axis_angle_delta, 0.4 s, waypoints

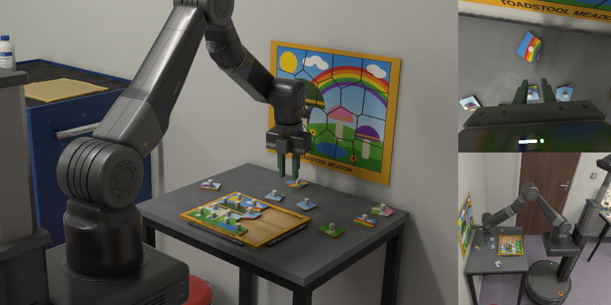R 684 28 859, 10 2 -99, 21 -98 0, 27. Base. Camera -597 -908 1454, 70 63 -32, 67 -74 1

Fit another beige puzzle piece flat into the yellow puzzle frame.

position: 6.5 1.5 -1.1; rotation: 0.08 -0.43 -0.90 4.9
base: 0.0 0.0 0.0
